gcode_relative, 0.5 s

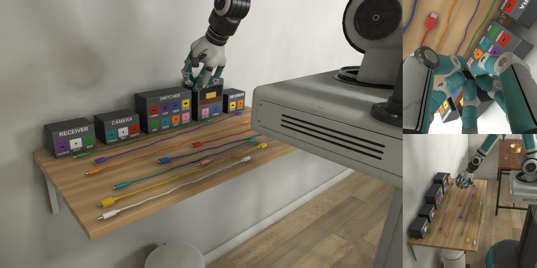R 539 35 1136, 51 4 -86, 79 -43 45, 18, tips 0 -21 145, 14 -5 144, 9 12 144, -9 12 144, -14 -4 144. Base. Camera -161 588 1336, 71 -59 -38, -63 -77 1

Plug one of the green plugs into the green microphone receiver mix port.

G91 G1 X9.3 Y39.3 Z-25.0 A16.9 B0.0 C-20.0 S22.9
M100 (thumb) 0.0 3.4 -0.2
M100 (index) -0.3 -0.9 -0.2
M100 (middle) 0.4 0.4 -0.3
M100 (ring) -0.4 0.4 -0.3
M100 (little) -0.1 0.7 -0.3
